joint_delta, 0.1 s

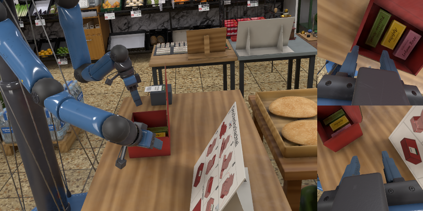R joints 17 42 46 49 -100 -100, 651 -215 974, 4 77 -64, 100 -5 0, 50. L joints -19 -3 124 -9 -111 53, 419 131 957, 21 7 -98, 61 -79 7, 49. Torso joints 743. Base. Camera 1117 -1069 1538, -41 82 -41, 91 40 -10

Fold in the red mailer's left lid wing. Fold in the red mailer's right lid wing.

R500502496500501498500 L500501499500500500500 B488456558
